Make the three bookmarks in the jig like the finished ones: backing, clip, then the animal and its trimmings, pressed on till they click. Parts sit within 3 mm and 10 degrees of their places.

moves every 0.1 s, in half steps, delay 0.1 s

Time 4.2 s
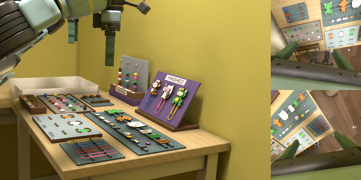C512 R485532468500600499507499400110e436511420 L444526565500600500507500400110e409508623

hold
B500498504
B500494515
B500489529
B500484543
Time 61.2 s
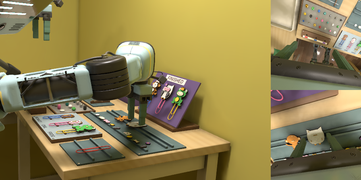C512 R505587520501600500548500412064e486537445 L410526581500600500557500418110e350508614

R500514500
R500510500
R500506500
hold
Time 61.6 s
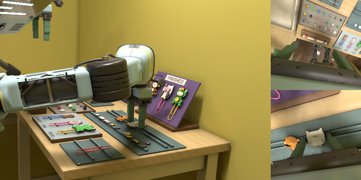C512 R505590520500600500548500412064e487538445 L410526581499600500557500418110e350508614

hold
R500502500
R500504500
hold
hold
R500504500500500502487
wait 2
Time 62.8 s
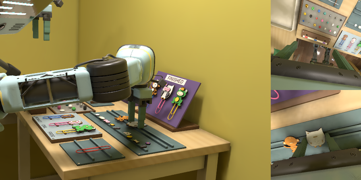C512 R505588520500600500548500412056e487538445 L410526581499600500557500418110e350508614

R473480498
R447484497
R418488495
R400492494e496482487
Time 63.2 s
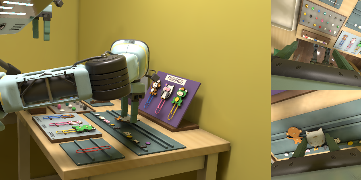C512 R494585519500600500548500412056e486536442 L410526581499600500557500418110e350508614

R393494493
R393494493
R393498493
R402502494
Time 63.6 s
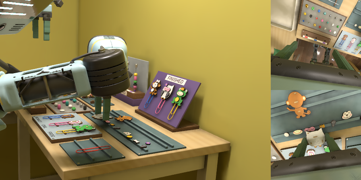C512 R471584518500600500548500412056e485532442 L410526581499600500557500418110e350508614

R414504496e497488517
R435506498e496486515
R459510499
R479510497
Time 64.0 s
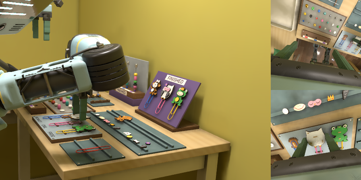C512 R457585517500600500548500412056e485530445 L410526581499600500557500418110e351508614

R492506499
hold
hold
hold
R500504502
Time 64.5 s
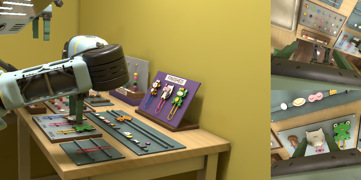C512 R455586517500600500548500412056e485531446 L410526581499600500557500418110e350508614

R500510502
R500512502
R500510500
R500506500
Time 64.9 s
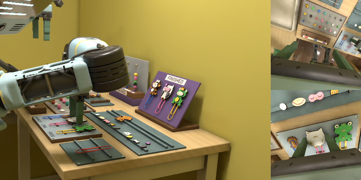C512 R455588517500600500548500412056e485532446 L410526581499600500557500418110e350508614

hold
hold
R500502500500500500510
R500502500500500500503
R500496500
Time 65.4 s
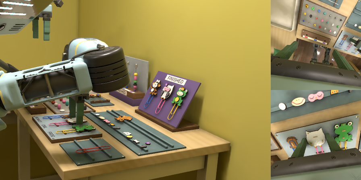C512 R456588517500600500548500412059e485532446 L410526581499600500557500418110e350508614

R500486500
R500484502
R502490502
R504498501
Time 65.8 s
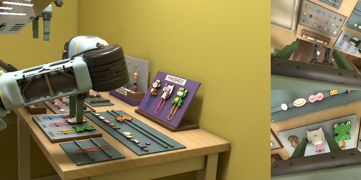C512 R456586518500600500548500412059e485531446 L410526581500600500557500418110e350508614

R504500501
R502502502
hold
hold
hold
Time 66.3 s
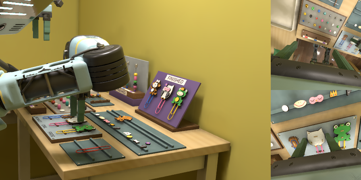C512 R456586518500600500548500412059e485531446 L410526581499600500557500418110e350508614

R500500500500500500460
R500500500500500500460
R500500500500500500462
hold
hold
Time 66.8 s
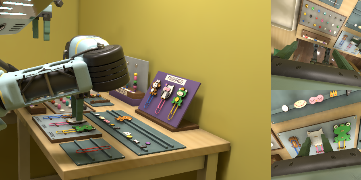C512 R456586518500600500548500412019e485531446 L410526581499600500557500418110e350508614

hold
R500504500
R500510500
R500516500
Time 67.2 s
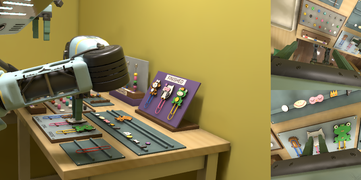C512 R456587518500600500548500412017e485532446 L410526581500600500557500418110e350508614

R502518500
R502520500
hold
hold
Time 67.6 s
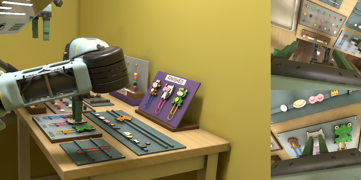C512 R456587518500600500548500412017e485532446 L410526581500600500557500418110e350508614

R502510500
R500500500
R500492500
R500486500
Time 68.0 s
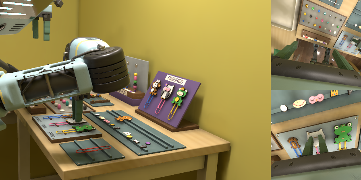C512 R456587518500600500548500412017e485532446 L410527581499600500557500418110e350508614

R500488500
hold
hold
hold
R515494508500500500540e498492500
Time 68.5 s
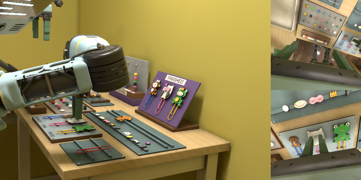C512 R456585518500600500548500412017e485531446 L410526581500600500557500418110e350508614

R533490517500500500540
R557490529500500500537
R579496538
R588498542
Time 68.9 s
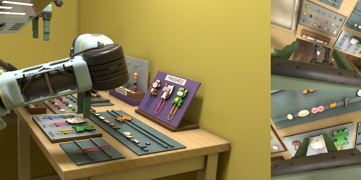C512 R466583523500600500548500412061e485532448 L410526581500600500557500418110e350508614

R590500544e499506529
R590502544e496502537
R588504542
R577508538
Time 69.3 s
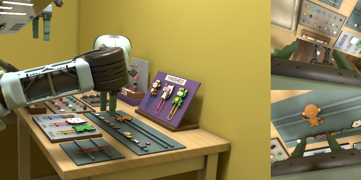C512 R488584533499600500548500412062e485533456 L410526581499600500557500418110e350508614

R564510532
R544512523
R527512514
R511508506
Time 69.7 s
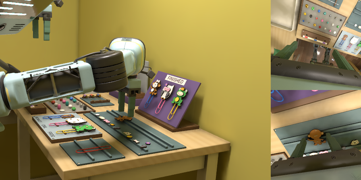C512 R497586538499600500548500412062e484536462 L410526581499600500557500418110e351508614

hold
hold
hold
R500506500
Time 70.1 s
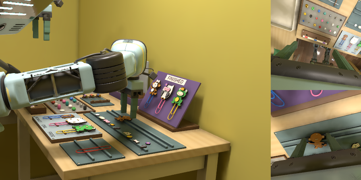C512 R498587538500600500548500412062e484536462 L410526581500600500557500418110e350508614

R500514500
R500516500
R500510500
R500504500
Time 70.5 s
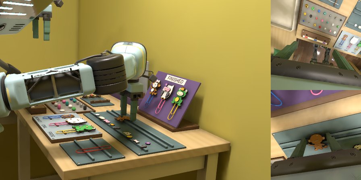C512 R498589538500600500548500412062e484537462 L410526581499600500557500418110e350508614

hold
hold
R500502500
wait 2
R500502500500500500488
hold
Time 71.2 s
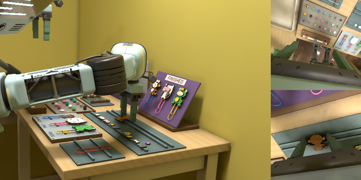C512 R498590538500600500548500412057e484538462 L410526581500600500557500418110e350508614

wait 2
R500500500
R498490500
R496480501
R484478499
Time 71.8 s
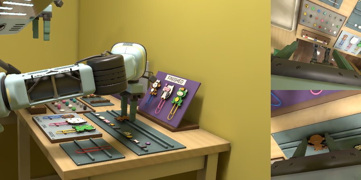C512 R498588538500600500548500412054e484537462 L410526581499600500557500418110e350508614

R463482498
R435486496
R408490497e496478490
R396492497
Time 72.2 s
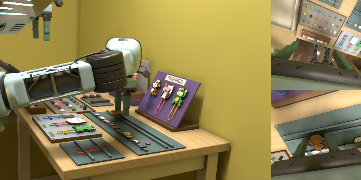C512 R488585538500600500548500412054e484533460 L410526581499600500557500418110e351508614

R394494495
R394498495
R398500496
R411502498
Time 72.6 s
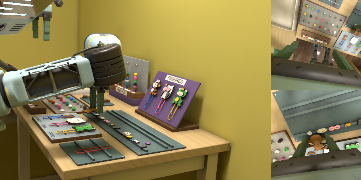C512 R465584537500600500548500412054e482531462 L410526581499600500557500418110e351508614

R427506498
R449508498
R469510499e496496511
R486508498e497494505
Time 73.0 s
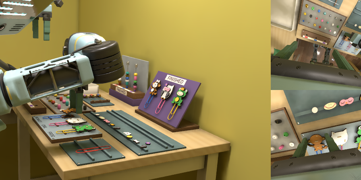C512 R450585537500600500548500412054e481530466 L410526581499600500557500418110e351508614

hold
R500500500
hold
hold
hold
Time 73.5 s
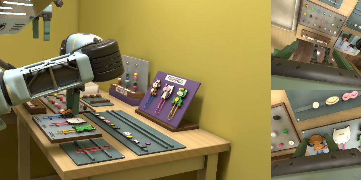C512 R449586537500600500548500412054e481529466 L410526581499600500557500418110e350508614

R502506502
R502512502
R500512500
R500510500
R500506500
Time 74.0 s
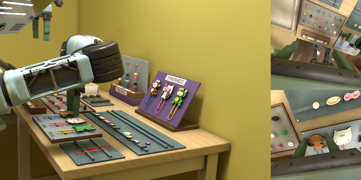C512 R449588537500600500548500412054e481530466 L410526581499600500557500418110e350508614

hold
hold
R500502500500500500510
R500502500500500500504
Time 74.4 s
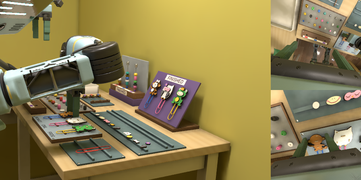C512 R450588537500600500548500412054e481530466 L410526581500600500557500418110e350508614

R500500500
R500490500
R498482500
R493486497
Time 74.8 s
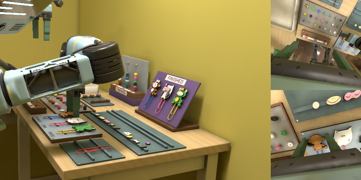C512 R450587537500600500548500412058e481530466 L410526581499600500557500418110e350508614

R489494494
R487498494
R489502496
hold
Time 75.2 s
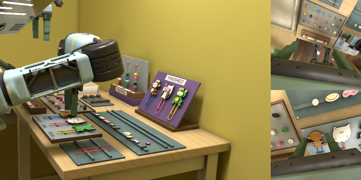C512 R447586536500600500548500412058e481529466 L410526581499600500557500418110e350508614

R500502498
hold
hold
R500500500500500500460
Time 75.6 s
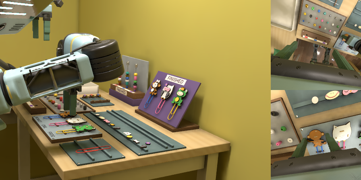C512 R447586535500600500548500412058e481529466 L410526581499600500557500418110e350508614

R500500500500500500460
R500500500500500500465
hold
hold
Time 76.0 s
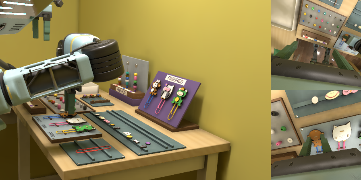C512 R447586535500600500548500412015e481529466 L410526581499600500557500418110e350508614

hold
hold
R500506500
R500514500
R500518500
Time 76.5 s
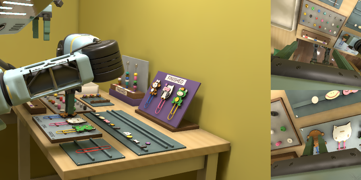C512 R447587535500600500548500412015e481530466 L410526581500600500557500418110e350508614

R500520500
hold
hold
hold
R500510500
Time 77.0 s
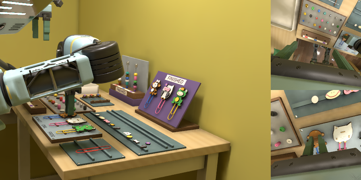C512 R447587535500600500548500412015e481530466 L410526581500600500557500418110e350508614

R500500500
R500492500
R498486500
R498488500
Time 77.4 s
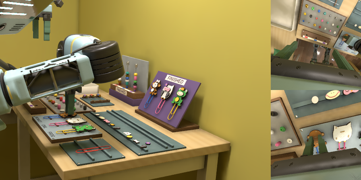C512 R447586535500600500548500412015e481530466 L410526581499600500557500418110e350508614

hold
hold
hold
R516496489500500500523
R535492478500498500500e508494464
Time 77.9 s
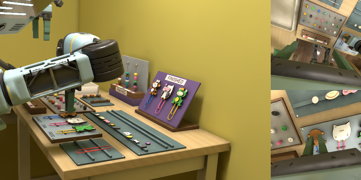C512 R447585535500600500548500412015e481529465 L410526581500600500557500418110e350508614

R561492462
R581494448500498500500
R590498441500498500500
R592498441500496498500
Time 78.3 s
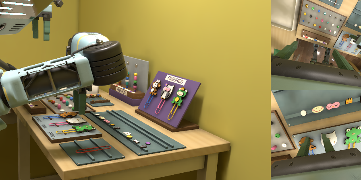C512 R461584526500600500549500413038e485531450 L410526581500600500557500418110e350508614

R592500441e506512426
R592502440500498500500e502512427
R592504441500498500500e500514435
R590506443
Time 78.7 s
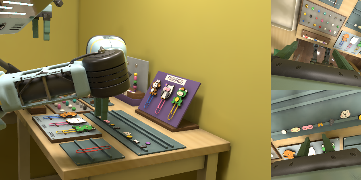C512 R481584513500600500551500414038e485535434 L410526581500600500557500418110e350508614

R579506449500498498500
R564510457500496498500
R544512471
R528510483
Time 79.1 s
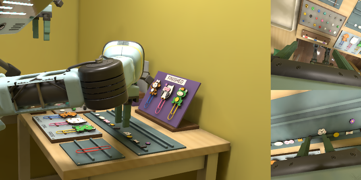C512 R497586502500600501553500415038e485538425 L410526581500600500557500418110e350508614

R513506494
hold
hold
hold
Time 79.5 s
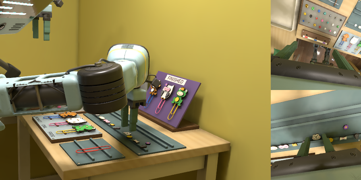C512 R499587501501600500553500415038e485539425 L410526581500600500557500418110e350508614

R500506500
R500514500
R500518500
R500516500
R500514500
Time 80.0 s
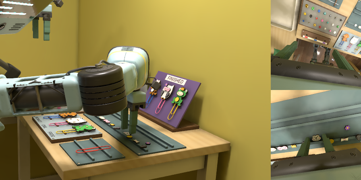C512 R499590501501600500553500415038e485540424 L410526581499600500557500418110e350508614

R500510500
hold
hold
R500500500
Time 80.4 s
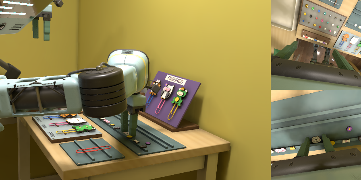C512 R499591501501600500553500415038e485541424 L410526581500600500557500418110e350508614

hold
R500500500498500500487
hold
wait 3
R500492500
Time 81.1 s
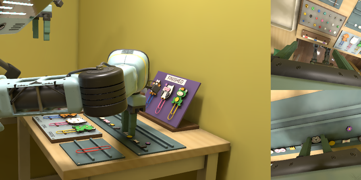C512 R499591501500600499553499415029e485541425 L410526581499600500557500418110e350508614

R500484500
R500478500e498486498 Le500502500
R498478502e498486502
R485482510e499488508
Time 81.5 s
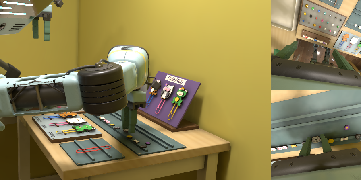C512 R499587501501600499553499415029e485538425 L410526581499600500557500418110e350507614

R469486521e501488516
R443490538500502502500e503490532
R422490555e503484546
R413492561500502500500e503484558
